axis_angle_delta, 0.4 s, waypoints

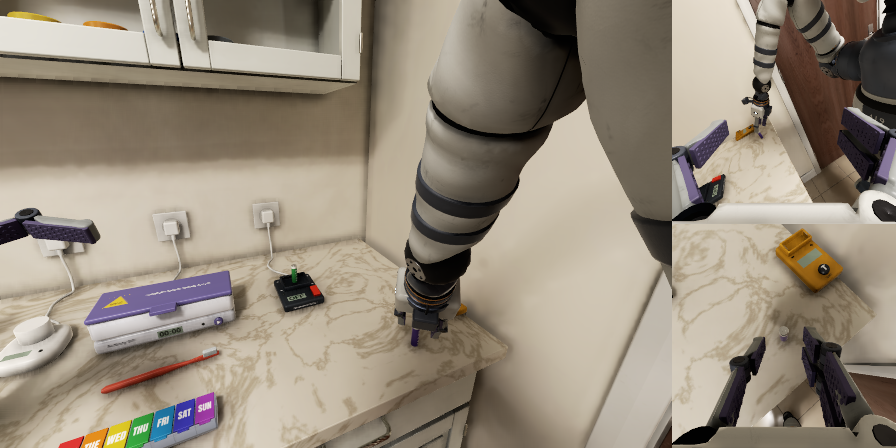R 394 -333 83, 44 -36 -82, -64 -77 0, 45. L 317 88 292, -29 -95 -14, -87 32 -38, 120. Camera 87 -37 402, 87 -38 -33, -40 -92 0

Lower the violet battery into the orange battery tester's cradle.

right position: 2.2 -2.0 -4.6
left position: 0.0 0.0 0.0; rotation: -0.28 0.12 -0.95 0.1
